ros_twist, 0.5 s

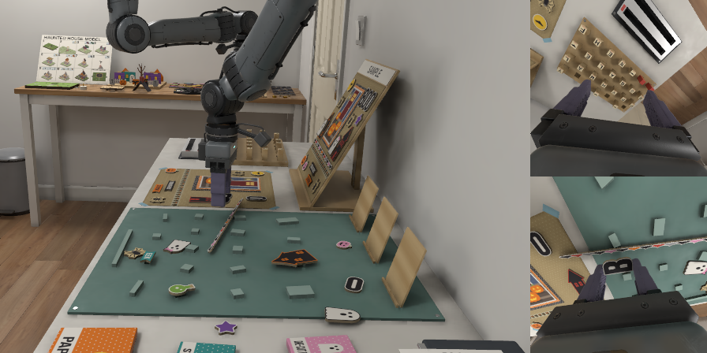R 100 -241 855, 0 0 -100, -61 -79 0, 49. L 430 259 993, 0 0 -100, 0 100 0, 94. Base. Camera -387 -1173 1214, 52 81 -29, 85 -53 4

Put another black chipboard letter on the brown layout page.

right_twist: {linear: {x: 0.205, y: 0.152, z: -0.014}, angular: {x: 0.00, y: 0.01, z: -1.76}}
right_gripper: {position: 0.042}
left_twist: {linear: {x: 0.000, y: 0.000, z: 0.000}, angular: {x: 0.00, y: 0.00, z: 0.00}}
left_gripper: {position: 0.094}
cmd_vel: {linear: {x: 0.000, y: 0.000}, angular: {z: 0.000}}
